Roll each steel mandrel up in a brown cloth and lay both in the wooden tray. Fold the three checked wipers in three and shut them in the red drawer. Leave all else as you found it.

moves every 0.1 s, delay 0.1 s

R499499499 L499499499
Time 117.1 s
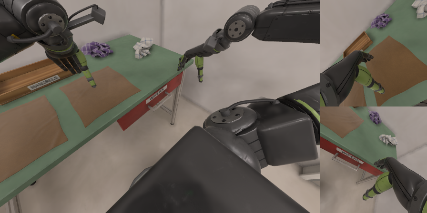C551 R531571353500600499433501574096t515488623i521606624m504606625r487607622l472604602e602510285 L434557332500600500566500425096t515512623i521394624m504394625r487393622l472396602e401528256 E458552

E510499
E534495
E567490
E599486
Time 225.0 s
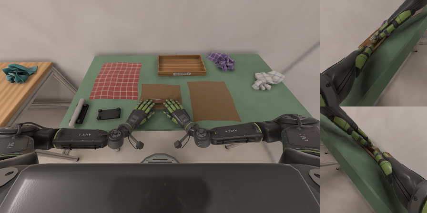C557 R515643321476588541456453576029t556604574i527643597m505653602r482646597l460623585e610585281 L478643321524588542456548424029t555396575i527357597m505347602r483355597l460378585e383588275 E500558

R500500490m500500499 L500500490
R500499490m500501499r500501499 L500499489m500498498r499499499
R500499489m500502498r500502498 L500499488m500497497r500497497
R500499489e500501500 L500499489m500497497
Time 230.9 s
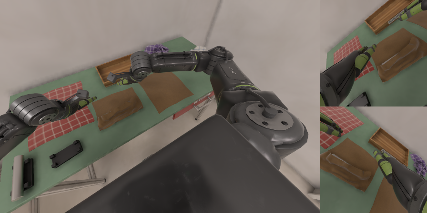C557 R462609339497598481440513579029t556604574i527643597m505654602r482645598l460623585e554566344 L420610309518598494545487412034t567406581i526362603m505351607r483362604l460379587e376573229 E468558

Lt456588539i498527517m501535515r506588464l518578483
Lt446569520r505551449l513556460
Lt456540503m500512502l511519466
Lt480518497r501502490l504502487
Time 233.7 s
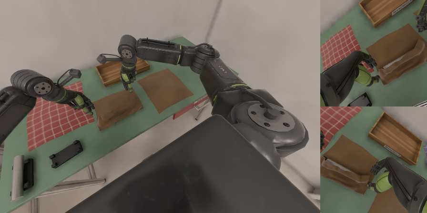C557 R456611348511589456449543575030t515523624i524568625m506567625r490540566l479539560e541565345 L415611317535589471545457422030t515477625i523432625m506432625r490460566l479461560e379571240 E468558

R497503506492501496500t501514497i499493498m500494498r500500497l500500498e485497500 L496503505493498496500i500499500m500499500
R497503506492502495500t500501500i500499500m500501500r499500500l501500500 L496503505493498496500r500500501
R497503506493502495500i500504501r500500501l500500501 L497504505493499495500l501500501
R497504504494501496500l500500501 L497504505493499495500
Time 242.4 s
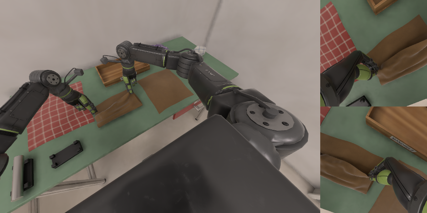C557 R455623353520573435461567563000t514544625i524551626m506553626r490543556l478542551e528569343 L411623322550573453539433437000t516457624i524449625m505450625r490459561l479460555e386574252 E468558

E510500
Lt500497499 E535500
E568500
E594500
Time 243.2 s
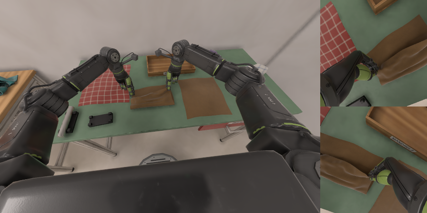C557 R515623359487573433495567574000t514544625i524551626m506553626r490543556l478542551e575569316 L462623352522573435505433426000t515457624i524449625m505450625r490459561l478460555e407574302 E496558

hold
hold
hold
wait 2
R500500500 L502498501502502500500
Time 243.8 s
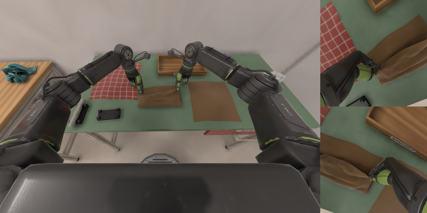C557 R524623358483573434500567574000t514544625i524551626m506553626r490543556l478542551e580569310 L470623354517573434500433426000t515457624i524449625m505450625r490459561l478460555e412574308 E500558

R500501500 L505498504505503499500
R500502501 L507499505506504499500
R501502501 L507499505507504500500
R501502501 L507499506508505500500m500501499
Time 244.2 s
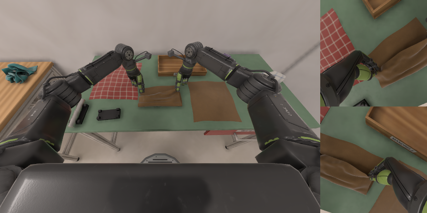C557 R524624358483573434500567574000t514544625i524551626m506553626r490543556l478542551e579569311 L472623356516576437497437422000t515457624i524449625m505450625r490459561l478460555e413574308 E500558

R500502501 L507500506508505499500
R500502501 L508501505508505499500
R500502501 L508501504508506499500
R501502501 L507501503508506499500
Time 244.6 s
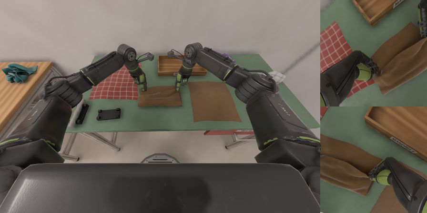C557 R524625359483573434500567574000t514544625i524551626m506553626r490543556l478542551e578570311 L475624360512583446490447416000t515457624i524449625m505450625r490459561l478460555e413574308 E500558

L507503503508505499500
R500500499 L507505503508505500500
R499500499 L506507502507505500500
R500500500 L506507501507505500500
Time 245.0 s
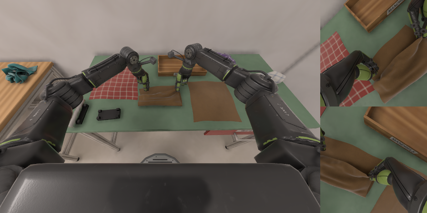C557 R524626360483573434500567574000t514544625i524551626m506553626r490543556l478542551e578570311 L477625362509588454483456412000t515457624i524449625m505450625r490459561l478460555e413575308 E500558

R500500500 L506507501507505500500
R500500499 L505507501506504500500
L504507500505503500500
L502503499503502499500
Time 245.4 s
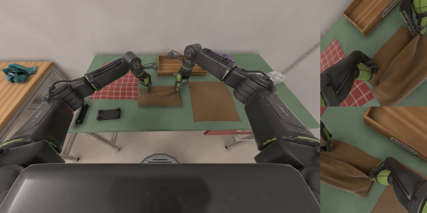C557 R524627360483573434500567574000t514544625i524551626m506553626r490543556l478542551e577570311 L480629363505593463476466409000t515457624i524449625m505450625r490459561l478460555e413577307 E500558

L500500499
L500499499500500500500t501489498i498506499m500507499
Lt502478492i497511496m500512495r500500499
Rm498484491 Lt503468486i495516493m499516492r500499498l500500498
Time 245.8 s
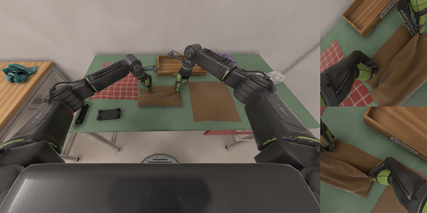C557 R524627360483573434500567574000t514544625i524551626m506553626r490543556l478542551e578570311 L481631363505594465474468409000t516456624i524449626m505451625r490459561l478460555e413578307 E500558

R500498500501500500500t503522491i497491496m499491494r500499502l500499501 L499499502i495516493r500499497l500499498
R500496501502500500500t501500498i499506500m499504498r500499503l500499503 L499499504l501499498
R500496502502500500500t501488499i500514499m499513499r500498508l501497506 L499499505i496517492r500499497l500499498
R500496502502500500500t501482499i500514499m500513500r500499505l501498507 L499500505i498520492
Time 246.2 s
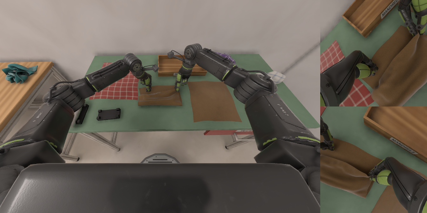C557 R524627361483574435500566575000t515545625i524553626m506554625r490542558l478541552e578570311 L481630364505594465474468409000t514449623i520447626m505461620r490458558l478459553e414578307 E500558

R499496502503500500500t500482500i500511500m500511501 L499500505i498519492
R500496502503500500500t499491500i499504500m500504500r500500502l500500502 L499499505i495516493l500500499
R500496501502500500500m500501500l500500501 L499499504
R500496501502500500500m500499500r500500502 L500499504
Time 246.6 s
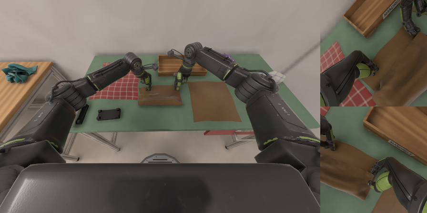C557 R524625362483576437500563577026t515527624i524567625m506568625r490541563l479539559e578570311 L480631367505594465474468409000t515448623i525451625m505461621r490457556l478458551e415578308 E500558

R500496501503500500500r500500502 L500499505t500509502i498498500m501489504r500500501l501500501
R501496502503500500500t500501500 L500499505i498497501r500502504l501501504
R501496502502500500500 L499499504t499509501m500490504r500502506l501502506
R500497501502500500500 L499499504t501486495i497511496m499503501r500501504l501501503
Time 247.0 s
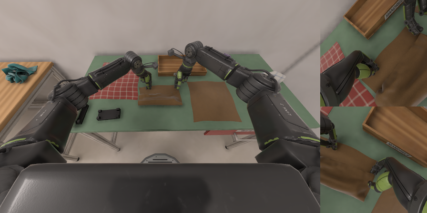C557 R524624363483578440500561579026t515526624i523567625m506567625r490541566l479539560e579569311 L480631369505594465474468409000t516448622i525450625m505459621r490457557l478459552e417577308 E500558

R499498500 Lt503476489i495516493m499507498r500499500l500500499
Lt504476488i494515493m499507497r500500497
Lt504478488i496516493m500506496r500500497l500499498
Lr500499497l500499498
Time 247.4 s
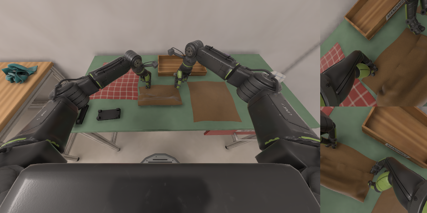C557 R524624364483579442500559581025t515527624i523567625m506567625r490541566l479539560e579569311 L480631371505594465474468409000t512446622i520450625m505462620r490458560l478460554e418577309 E500558

R500498499 Lr500499498l500499498
R498495498503497501500 L500494499500501500500t505478488r500499498l500499498e501494503
R496493497506494502500 L500490499499503500500
R495491496507491502500 L500486500499505500500r499499499
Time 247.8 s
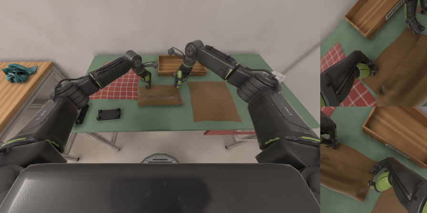C557 R524623364483580442500559581025t515527624i523567625m506567625r490541566l479539560e580569310 L480631371505594465474468409000t514446622i522451625m505462620r490458557l478459552e418576309 E500558

R494490496508490502500 L501484499499505500500t501511502i502499500m501488505r500501502l501501502
R493489496509490502500 L500484499499505500500t500511502m501487505r500502505l501502505
R493489496508490502500e507495498 L500484499499505500500t499511501i502499500m500488505r500502506l501502506
R495490496507491502500 L500486499499504500500t498508501r500501505
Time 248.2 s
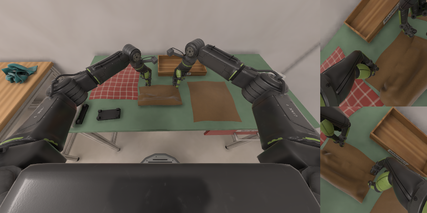C557 R521620363489586451485547587025t515527624i523567625m506567625r490541566l479539560e584568309 L480624371502593463467466412000t515448621i524450625m505460619r490459559l479459554e418573310 E500558

R495492497507493502500 L501488499499504500500i502499500m499489505r500500503
R497495498504496501500 L500492499t498505501m498490506r500500501
Lr500500499l500500499
Lt499506501r500499498l500500498
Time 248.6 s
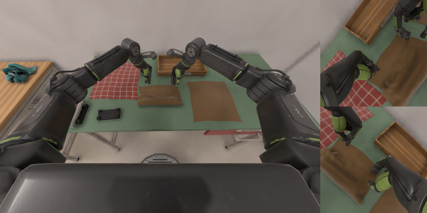C557 R520617363491590458474539588025t515527624i523567625m506567625r490541566l479539560e586567308 L480619371500593462462465414000t515448620i525452625m505460619r490460564l479461558e419571311 E500558

Lr500499498
R500499498 Lt498506501i502497501m497490506r500499498 E498500
Ll500499499 E481500
E453500
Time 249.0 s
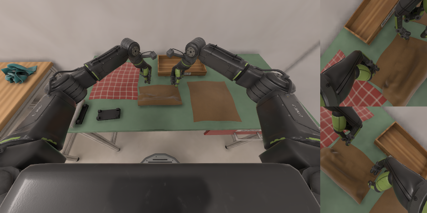C557 R519617363492590457474539588025t515527624i523567625m506567625r490541566l479539560e586567309 L479619371500593462463465414000t515449619i526453625m505461619r490459561l479460556e418571311 E500558

R500499499 Li502497501m497490507 E423500
L500499499t497506501i502497501 E407500
Li502497501 E411500
Lm498494503 E436500
